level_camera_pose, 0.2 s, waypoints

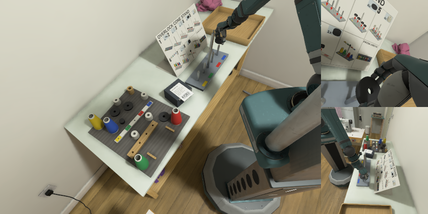R 291 694 923, 0 100 0, -23 0 97, 55, tips 15 10 124, 21 81 126, 4 79 125. Base. Camera 1636, -10 83 54, 99 11 0
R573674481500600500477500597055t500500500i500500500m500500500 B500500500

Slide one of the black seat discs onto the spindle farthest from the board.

R573678481500600500476500597041t500503500i500498500m500499500
